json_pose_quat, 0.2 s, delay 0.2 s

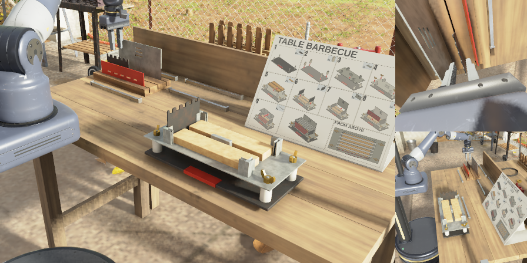R 615 282 135, 0 0 -100, -100 -1 0, 26. Base. Camera -437 -985 582, 69 56 -45, 64 -77 2
{"arm": {"position": [0.615, 0.282, 0.135], "rotation": [0.000, 0.711, -0.703, 0.000], "gripper": 0.026}, "base": [0.000, 0.000, 0.000]}

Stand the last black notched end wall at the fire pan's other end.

{"arm": {"position": [0.616, 0.281, 0.113], "gripper": 0.016}}
